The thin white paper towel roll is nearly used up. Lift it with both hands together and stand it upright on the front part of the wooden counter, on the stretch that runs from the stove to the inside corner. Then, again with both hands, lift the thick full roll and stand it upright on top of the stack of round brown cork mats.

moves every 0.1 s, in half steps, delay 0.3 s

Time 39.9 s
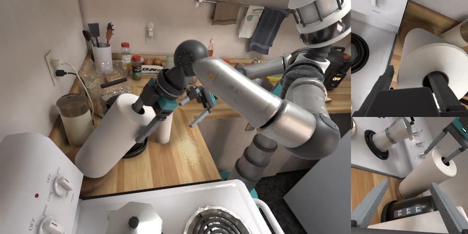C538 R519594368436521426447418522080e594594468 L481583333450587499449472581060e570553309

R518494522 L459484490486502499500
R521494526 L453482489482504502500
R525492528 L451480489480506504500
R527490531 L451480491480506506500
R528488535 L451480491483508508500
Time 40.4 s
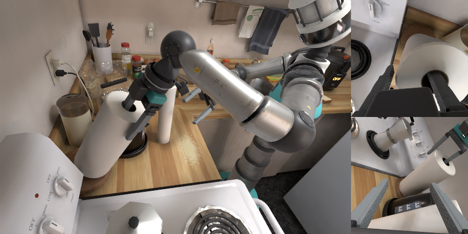C538 R523593372436521426447418522080e597595473 L475581332453588496449477583060e561555314

R530488535 L449480493483510508500
R528488535 L449484493483512508500
R521490532 L449486495485512510500
R519490526 L453488495487510509500
R514492519e510490523 L457494496491510507500
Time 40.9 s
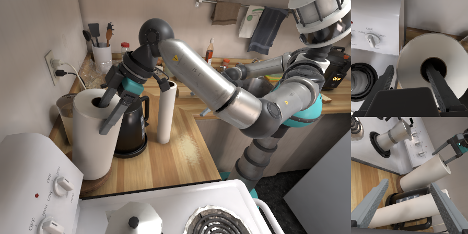C538 R531590382436521426447418522080e602596483 L461575329448584483457491590060e550556325

R510494515e508490517 L461496496493510507500
R507496511e507494513 L468498497493510507500
R507496507e505496510 L474498497495508507500
R505498506 L480500498497506506500
R502500504 L484500498497504506500
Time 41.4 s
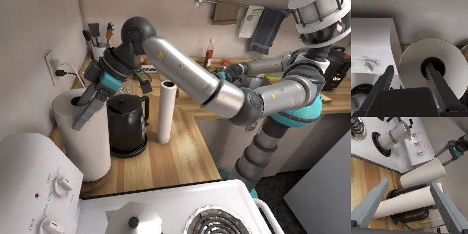C538 R535588389436521426447418522080e606594490 L448573328441578481467498594060e544555333

L492500499
hold
hold
R500500500
hold
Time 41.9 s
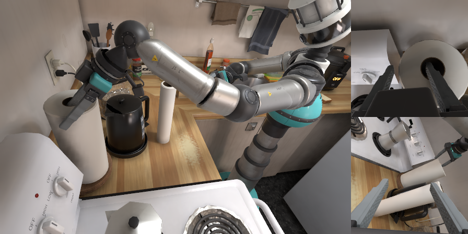C538 R536587390436521426447418522080e607593491 L444573328437576481472500596060e543555335

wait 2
R502498502
hold
R500500500
hold
L502498500500500500507
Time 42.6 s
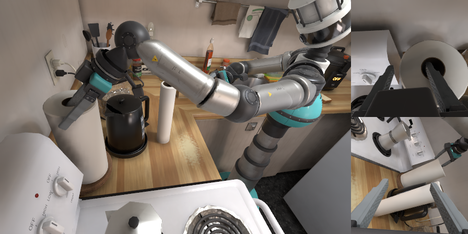C538 R537587390436521426447418522080e607593491 L444573327437575481472500596060e543555335

L512486503
L523474508
L529466509
L533466509
L543468512
L556472513
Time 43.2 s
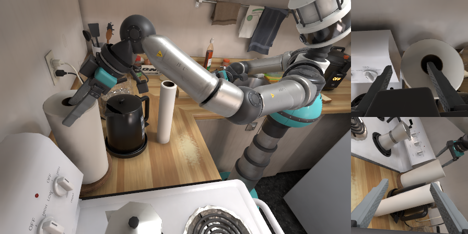C538 R537587390436521426447418522080e607593491 L447569328437575481472500596067e544555333

L568476515
L572478515
L564480514
L549484511502502498500
L529492507
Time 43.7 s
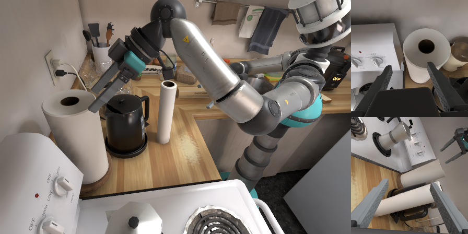C538 R537587390436521426447418522080e607593491 L462561332436575481471500596067e551555325

L508498503500500498500
hold
hold
hold
hold
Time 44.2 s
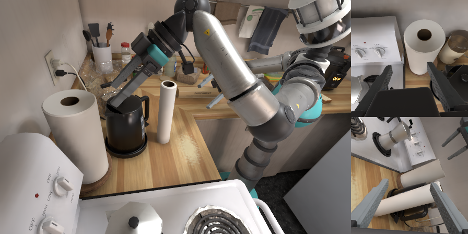C538 R537587390436521426447418522080e607593492 L470558334437575481472500596067e555554320

hold
hold
hold
hold
hold
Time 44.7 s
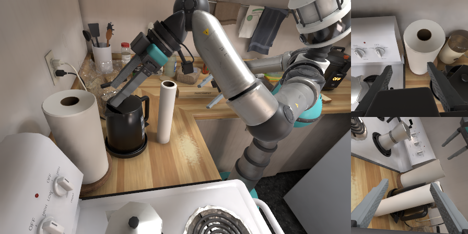C538 R537587390436521426447418522080e607593491 L470558334437575481472500596067e555554320

hold
hold
hold
hold
hold
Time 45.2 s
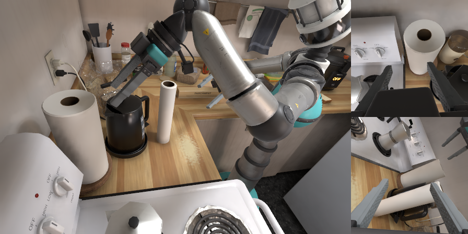C538 R537587390436521426447418522080e607593491 L470558334437575481472500596067e555554320

done
